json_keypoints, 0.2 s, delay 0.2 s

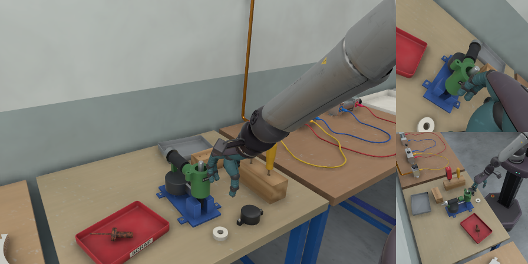R 510 -46 1018, 1 0 -100, 91 -42 1, 59, tips 15 10 124, 23 83 126, 6 83 125, -10 40 66, -21 39 59. Camera 234 522 1455, 48 -77 -42, -84 -53 2
{"arm": {"points": [509.0, -45.8, 1138.2, 474.7, -29.9, 1017.7, 546.1, -62.6, 1018.6], "thumb": [14.6, 9.8, 124.1], "index": [23.5, 83.2, 125.5], "middle": [6.4, 83.4, 125.0], "ring": [-9.7, 40.3, 66.0], "little": [-21.0, 39.4, 59.2]}}

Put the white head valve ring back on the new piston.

{"arm": {"points": [505.9, -44.8, 1096.6, 471.1, -29.0, 976.2, 542.8, -61.9, 977.0], "thumb": [14.7, 10.5, 124.0], "index": [23.6, 83.8, 125.6], "middle": [6.3, 82.9, 124.9], "ring": [-9.8, 40.3, 65.5], "little": [-20.8, 39.4, 59.2]}}
